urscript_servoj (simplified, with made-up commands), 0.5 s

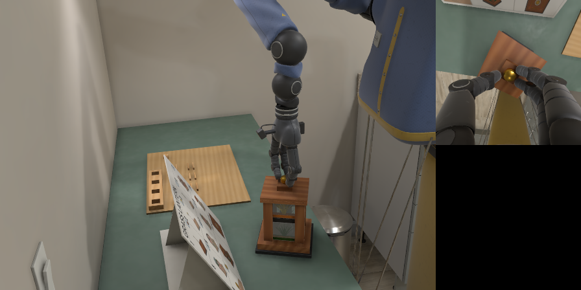R joints 112 -2 -116 123 -56 4 -69, 473 158 223, 1 1 -100, 18 -98 -1, 28, tips 0 -26 177, 15 24 178, -15 24 178. Torso joints 875. Base. Camera 707 1293 850, -4 -91 -41, -100 7 -6
servoj([1.9503, -0.0376, -2.0183, 2.1480, -0.9853, 0.0714, -1.1996])
rq_move(208)
set_thumb([0.000, -0.026, 0.177])
set_index([0.015, 0.024, 0.178])
set_middle([-0.015, 0.024, 0.178])
set_torso([0.875])
set_base([0.000, 0.000, 0.0000])

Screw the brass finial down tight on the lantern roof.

servoj([2.0170, -0.0689, -2.0790, 2.1584, -0.8903, 0.0889, -2.1386])
rq_move(207)
set_middle([-0.015, 0.025, 0.178])
set_base([0.000, 0.000, -0.0001])
